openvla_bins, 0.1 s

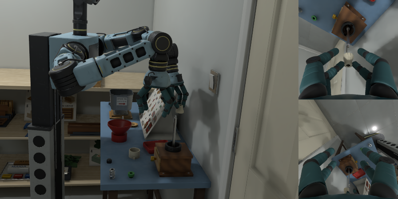R 19 34 1068, -6 96 27, -93 -15 34, 62, tips 19 -39 131, 19 39 131, -19 38 131, -19 -39 131. L 113 22 1336, 16 99 3, 75 -14 65, 42, tips 19 29 131, 19 -29 131, -19 -17 130, -19 17 130. Base. Camera 653, 6 -96 -27

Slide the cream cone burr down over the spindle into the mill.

128 128 128 128 128 128 140 128 128 128 128 128 128 128 128 128 128 128 128 128 128 128 128 128 128 97 128 128 128 128 128 128 128 128 128 128 128 128 128 128 128
